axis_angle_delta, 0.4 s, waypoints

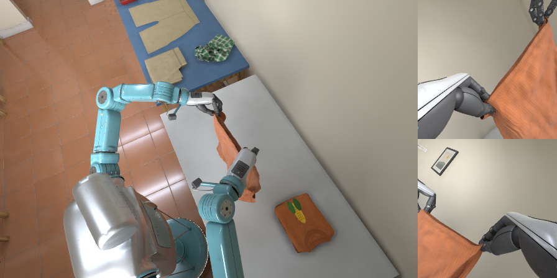R 546 -64 1409, 45 31 -84, 78 33 54, 0, tips 12 44 124, 21 47 125, 5 52 126. L 564 191 1304, 31 -35 -88, -88 23 -41, 0, tips 13 -41 125, 22 -50 126, 3 -52 126. Base. Camera 374 -310 2118, 12 46 -88, 87 -47 -12

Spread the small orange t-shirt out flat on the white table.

right position: 5.2 -3.4 -0.4; rotation: 0.08 -0.20 -0.98 6.9; gripper: 0.0; thumb: 0.9 3.7 -2.2; index: -0.4 -2.4 -1.3; middle: 0.0 -1.5 -0.8
left position: -0.9 -2.0 3.9; rotation: 0.15 -0.42 0.90 11.3; thumb: 0.8 -4.1 -2.3; index: -0.4 2.6 -1.5; middle: 0.2 1.4 -0.8
